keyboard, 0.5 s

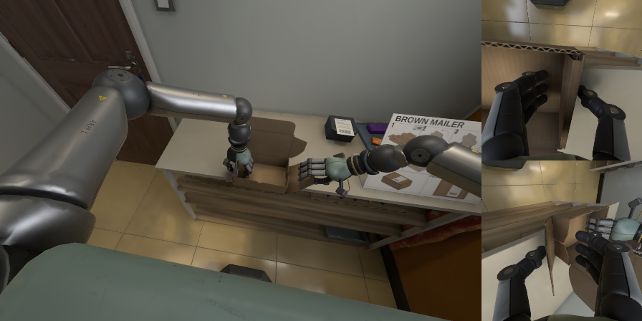R 242 540 342, -65 73 21, -73 -68 10, 46, tips 0 -33 145, 23 30 146, 0 30 147, -23 30 146. L -11 622 431, -2 100 1, -98 -2 19, 45, tips 0 32 145, 23 -30 147, 0 -31 147, -23 -31 147. Base. Head 10 52. Camera 1443, 0 79 61, 100 0 0

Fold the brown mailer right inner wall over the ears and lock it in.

R> a70 r17 w29 k1 l4 x1 index 0 0 1 L> z5
